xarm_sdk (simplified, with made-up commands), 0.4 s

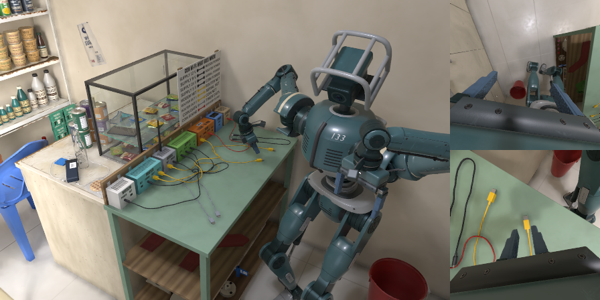R 18 -461 854, -40 15 -91, 34 94 0, 27. L 307 281 1174, 0 0 -100, 0 -100 0, 110. Base. Camera 1040 672 1800, -50 -68 -53, -81 58 2
right.set_servo_cartesian([17.6, -460.7, 853.8, 179.8, -25.1, 160.1])
right.set_gripper_position(205)
left.set_servo_cartesian([307.2, 280.9, 1174.0, 180.0, 0.0, 0.0])
left.set_gripper_position(850)
base.move(0.0, 0.0, 0.0)

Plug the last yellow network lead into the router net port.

right.set_servo_cartesian([8.3, -454.4, 823.1, 180.5, -24.8, 157.3])
left.set_servo_cartesian([307.3, 280.7, 1174.1, 180.0, 0.0, -0.1])
base.move(0.1, 0.1, 0.0)
